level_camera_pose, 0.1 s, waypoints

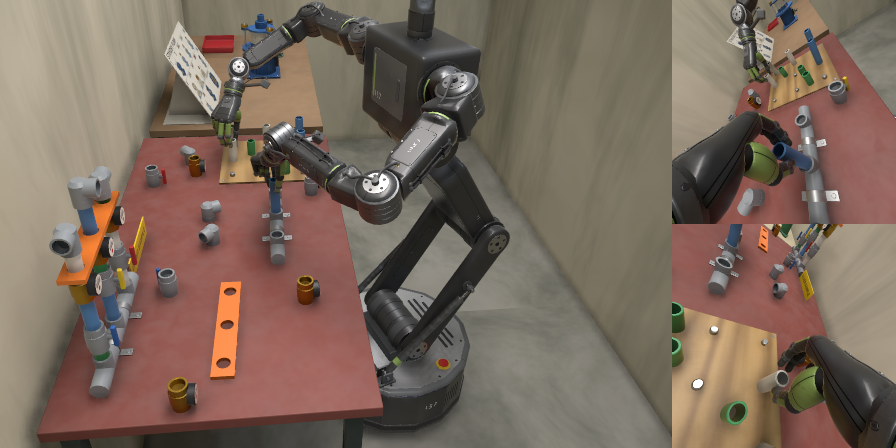R -314 840 1675, 0 100 -1, -33 -1 -94, 31, tips 16 26 124, 24 72 125, 6 72 124, -10 40 65, -21 39 59. L -143 787 1310, 1 100 5, 42 5 -90, 18, tips 15 -32 124, 23 -65 125, 6 -65 125, -10 -43 55, -22 -42 50. Base. Camera 1702, 1 57 82, 100 -2 0
R421710669500600499467499406031t500500500i500500500m500500500r500500500l500500500 L464697578501600505542505410018t500500500i500500500m500500500r500500500l500500500 B500500500

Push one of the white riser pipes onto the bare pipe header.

R422711669501600500466500406027t500506499i500497500m500497500r500500499l500501500 L464698578501600505542505410003t501483494i499507498m501510497l501500501
